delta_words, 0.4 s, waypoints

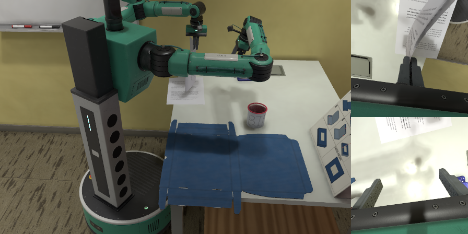R 291 812 1616, -37 93 4, 9 -1 100, 110. L 96 786 1721, -2 100 0, -100 -2 5, 2. Base. Camera 1030, -1 59 81, 100 2 0

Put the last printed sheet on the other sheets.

R right 0 L right 62 down 13 near 52 ccw 1 close 1 B500500500
